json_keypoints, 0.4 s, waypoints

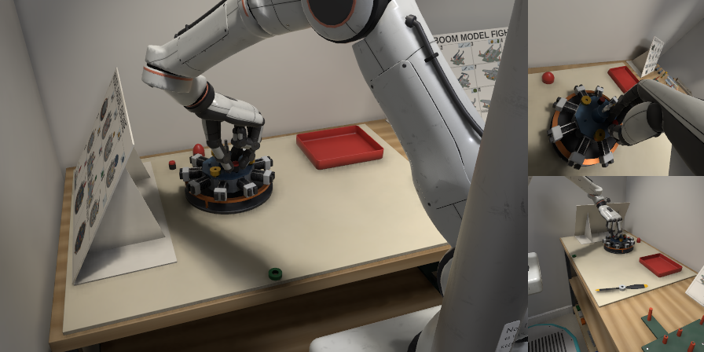R 662 176 107, 2 -3 -100, 43 -90 4, 6, tips 19 54 176, 33 78 177, 9 84 178, -14 61 79, -31 59 72. Base. Camera -248 370 628, 82 -24 -52, -29 -96 -2
{"arm": {"points": [660.0, 180.6, 227.3, 656.3, 188.2, 106.9, 667.4, 164.7, 107.9], "thumb": [19.3, 53.5, 176.3], "index": [32.9, 77.9, 176.7], "middle": [8.5, 83.8, 177.7], "ring": [-14.2, 60.8, 79.0], "little": [-31.3, 59.5, 71.8]}, "base": [0.0, 0.0, 0.000]}

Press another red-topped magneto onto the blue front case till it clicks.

{"arm": {"points": [662.1, 181.1, 229.6, 659.0, 186.0, 109.3, 667.6, 168.0, 110.0], "thumb": [20.2, 67.6, 172.0], "index": [33.3, 78.5, 176.9], "middle": [8.4, 75.6, 174.5], "ring": [-14.7, 60.5, 79.4], "little": [-30.5, 58.8, 72.6]}, "base": [0.0, 0.1, 0.000]}
